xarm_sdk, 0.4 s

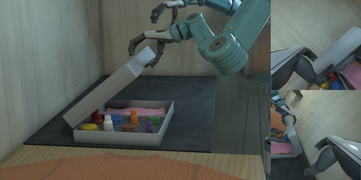R 538 -131 334, 24 37 -90, 50 74 44, 80, tips 15 0 125, 21 94 126, 4 95 125. L 467 261 260, 49 12 -86, -84 -19 -51, 68, tips 15 -4 124, 21 -87 125, 4 -88 125. Base. Camera -146 1637 540, 41 -88 -25, -91 -42 -3
right.set_servo_cartesian([537.8, -131.1, 334.1, 153.9, -0.1, 146.1])
right.set_gripper_position(708)
right.move_thumb(14.7, -0.4, 124.7)
right.move_index(21.2, 94.4, 125.6)
right.move_middle(4.1, 94.7, 125.4)
left.set_servo_cartesian([466.9, 260.9, 260.3, -149.6, 0.1, -77.0])
left.set_gripper_position(603)
left.move_thumb(14.7, -4.4, 124.0)
left.move_index(21.1, -87.5, 125.4)
left.move_middle(4.5, -87.6, 125.3)
base.move(0.0, 0.0, 0.0)

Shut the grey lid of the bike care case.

right.set_servo_cartesian([537.8, -131.1, 334.0, 153.9, -0.1, 146.1])
right.move_thumb(14.8, -0.4, 124.8)
right.move_index(21.3, 94.9, 125.7)
right.move_middle(3.3, 95.0, 125.1)
left.set_servo_cartesian([439.0, 255.0, 225.7, -145.4, -0.2, -77.0])
left.set_gripper_position(624)
left.move_thumb(14.7, -4.4, 125.0)
left.move_index(21.1, -89.5, 125.4)
left.move_middle(4.5, -89.6, 125.2)
base.move(0.0, 0.1, 0.0)
